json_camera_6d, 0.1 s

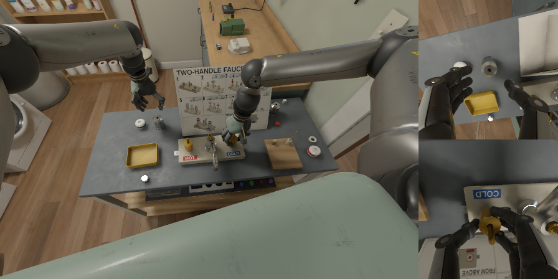R 104 -2 697, -6 54 84, -99 9 -13, 31, tips 0 -23 144, 23 11 146, 0 26 146, -23 1 144. L -249 -146 714, 0 52 86, 98 15 -9, 58, tips 0 39 145, 23 -37 146, 0 -37 147, -23 -37 146. Base. Head -16 58. Camera 672, 0 -53 -85
{"right": {"position": [0.104, -0.002, 0.697], "rotation": [0.145, 0.836, -0.530, -0.988, 0.090, -0.128], "gripper": 0.031, "thumb": [0.000, -0.023, 0.144], "index": [0.023, 0.011, 0.146], "middle": [0.000, 0.026, 0.146], "ring": [-0.023, 0.001, 0.144]}, "left": {"position": [-0.249, -0.146, 0.714], "rotation": [0.176, -0.843, 0.508, 0.984, 0.151, -0.092], "gripper": 0.058, "thumb": [0.000, 0.039, 0.145], "index": [0.023, -0.037, 0.146], "middle": [0.000, -0.037, 0.147], "ring": [-0.023, -0.037, 0.146]}, "base": [0.000, 0.000, 0.000], "head": [-0.278, 1.012]}

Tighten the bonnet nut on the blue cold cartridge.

{"right": {"position": [0.103, -0.002, 0.696], "rotation": [0.058, 0.847, -0.529, -0.997, 0.022, -0.075], "gripper": 0.016, "thumb": [0.000, 0.005, 0.130], "index": [0.023, -0.004, 0.139], "middle": [0.000, 0.008, 0.140], "ring": [-0.023, -0.003, 0.142]}, "left": {"position": [-0.250, -0.146, 0.714], "rotation": [0.177, -0.843, 0.508, 0.984, 0.151, -0.092], "gripper": 0.058, "thumb": [0.000, 0.039, 0.145], "index": [0.023, -0.037, 0.146], "middle": [0.000, -0.037, 0.147], "ring": [-0.023, -0.037, 0.146]}, "base": [0.000, 0.000, 0.000], "head": [-0.276, 1.011]}
